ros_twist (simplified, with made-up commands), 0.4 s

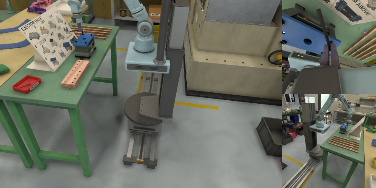R 536 16 978, -3 -1 -100, 61 -79 -1, 5. Base. Camera 17 1475 1597, 2 -78 -63, -100 -7 4

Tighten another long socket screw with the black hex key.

twist: {linear: {x: 0.007, y: -0.004, z: -0.003}, angular: {x: -0.03, y: 0.05, z: -0.52}}
gripper: {position: 0.000}
cmd_vel: {linear: {x: 0.000, y: 0.000}, angular: {z: 0.000}}
